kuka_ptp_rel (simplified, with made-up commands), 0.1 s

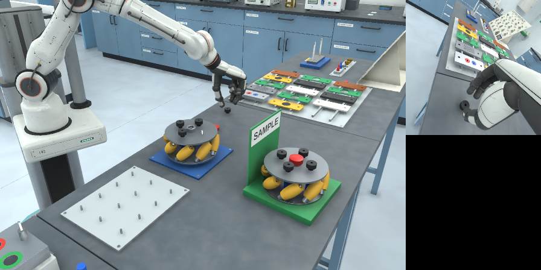R joints -59 30 90 30 36 -69, 336 649 49, 0 4 -100, 0 100 4, 35, tips 21 38 176, 34 94 178, 9 94 178, -14 57 94, -30 55 84. Torso joints 464. Camera 1399 -117 616, -75 45 -48, 53 85 -2

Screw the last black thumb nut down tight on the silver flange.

PTP_REL {A1 0.00, A2 0.50, A3 0.36, A4 1.20, A5 -0.77, A6 -0.94}
GRIP(34.3)
